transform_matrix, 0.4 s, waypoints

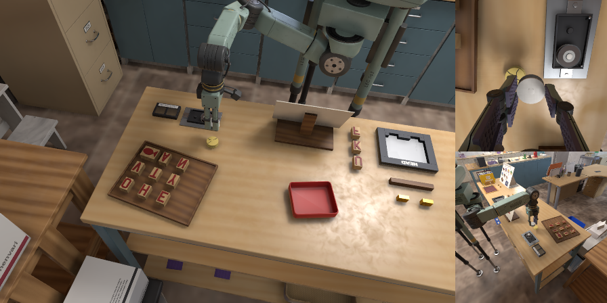R 661 -264 89, 0 0 -100, -95 -30 0, 38. Base. Camera 1273 101 873, -53 -27 -80, -48 88 2
matrix: 0.302 -0.953 0.002 0.661 -0.953 -0.302 0.000 -0.264 0.001 -0.002 -1.000 0.089; gripper: 0.038
base: 0.000 0.000 0.000

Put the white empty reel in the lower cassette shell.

matrix: 0.299 -0.954 0.002 0.630 -0.954 -0.299 -0.005 -0.352 0.005 0.000 -1.000 0.074; gripper: 0.000
